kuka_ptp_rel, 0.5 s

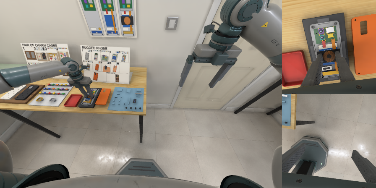R joints 91 46 -59 123 -71 115 -98, 466 -235 1089, 0 0 -100, 0 -100 0, 128. L joints 87 62 -97 101 -94 80 -141, 577 420 840, 0 0 -100, -1 -100 0, 34. Torso joints 658. Base. Camera 132 4 1382, 66 3 -75, 5 -100 0

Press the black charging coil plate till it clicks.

R: PTP_REL {A1 0.03, A2 0.06, A3 0.04, A4 0.11, A5 0.07, A6 -0.01, A7 0.06}
L: PTP_REL {A1 0.74, A2 0.20, A3 0.39, A4 0.37, A5 0.47, A6 0.94, A7 0.07}
